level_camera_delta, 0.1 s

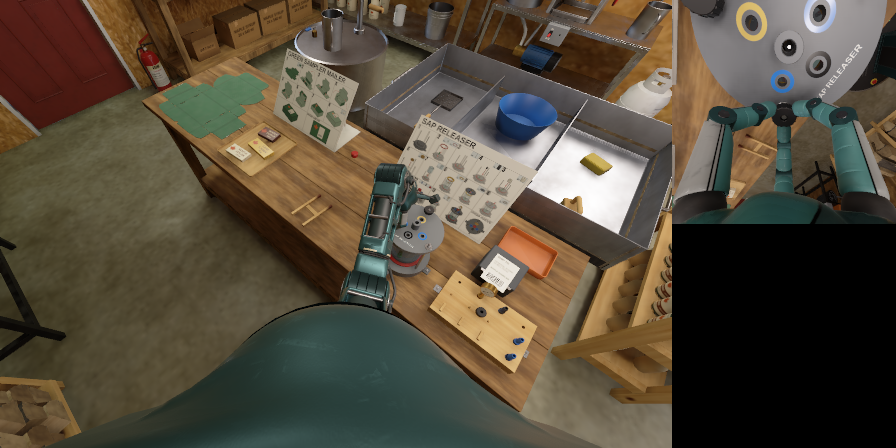R 170 698 469, -1 100 0, -69 -1 -73, 22, tips 0 -19 151, 17 10 151, -16 10 151. Base. Head 1 57. Camera 900, 0 84 54, 100 0 0

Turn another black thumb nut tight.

R501500500500555499485t500510495i484491491m516491491 B500500500
